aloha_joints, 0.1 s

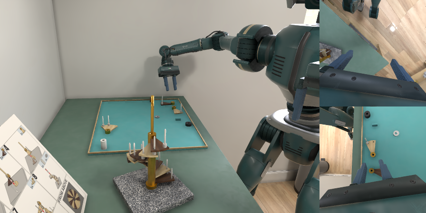R joints 92 125 -106 74 -61 92 -125, 92 -635 110, 16 47 -87, 94 -33 0, 35. L joints 98 47 -75 116 -75 106 -107, 379 174 292, 0 0 -100, 0 100 0, 110. Torso joints 359. Base. Camera 936 307 504, -59 -72 -37, -78 62 2
[1.708, 0.814, -1.301, 2.030, -1.315, 1.855, -1.875, 1.00, 1.597, 2.174, -1.853, 1.290, -1.072, 1.609, -2.177, 0.32, 0.359, 0.000, 0.000, 0.000]

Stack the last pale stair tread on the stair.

[1.708, 0.814, -1.301, 2.030, -1.315, 1.855, -1.874, 1.00, 1.615, 2.178, -1.912, 1.324, -1.071, 1.553, -2.169, 0.32, 0.359, 0.000, 0.000, 0.000]
